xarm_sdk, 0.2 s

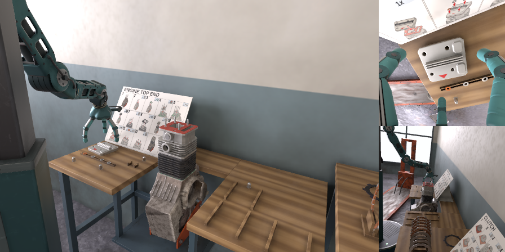R 525 -222 66, 0 0 -100, -99 17 0, 136, tips 0 -77 153, 66 38 153, -66 38 152. Base. Camera -592 -230 485, 89 -33 -32, -34 -94 4
arm.set_servo_cartesian([525.1, -222.1, 66.0, -179.9, 0.2, -99.7])
arm.set_gripper_position(782)
arm.move_thumb(0.0, -76.8, 152.6)
arm.move_index(65.8, 38.0, 152.6)
arm.move_middle(-65.8, 38.0, 152.4)
base.move(0.0, 0.0, 0.0)

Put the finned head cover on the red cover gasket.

arm.set_servo_cartesian([525.1, -222.1, 60.9, -179.9, 0.2, -99.5])
arm.set_gripper_position(784)
arm.move_thumb(0.0, -76.7, 152.7)
arm.move_index(66.2, 38.1, 152.5)
arm.move_middle(-66.2, 38.1, 152.4)
base.move(-0.3, 0.0, 0.0)
